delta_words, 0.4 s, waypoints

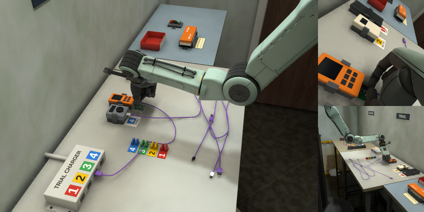R -68 750 961, -6 100 -7, 37 9 93, 0, tips 21 47 128, 26 63 132, 8 53 76, -13 52 68. Base. Camera 1620, 0 62 78, 100 -1 0

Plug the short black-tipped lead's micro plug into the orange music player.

R left 11 up 2 away 1 tipaway 0t502508495i501491494m500500500r500500500 B500500500
